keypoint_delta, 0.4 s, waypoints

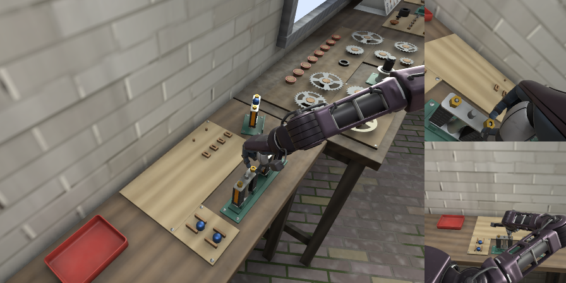R 106 564 481, 0 100 0, -73 0 69, 8, tips 13 25 104, 13 52 106, 6 38 58, -8 34 53, -18 34 48. Base. Camera 1536, 0 70 71, 100 -1 0

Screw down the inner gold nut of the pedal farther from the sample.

R500500499495499505504499497t487505500i511496500m500500499r500500500l500500500 B500500500
